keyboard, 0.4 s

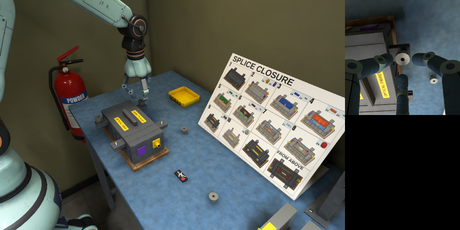R -131 445 726, -1 100 0, 100 1 0, 33, tips 0 -24 146, 21 13 147, -21 13 146. Base. Camera 581, -1 60 80, 100 2 0

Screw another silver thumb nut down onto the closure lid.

> d13 r10 s6 q12 z3 thumb 0 -3 0 index 1 0 0 middle -2 0 0
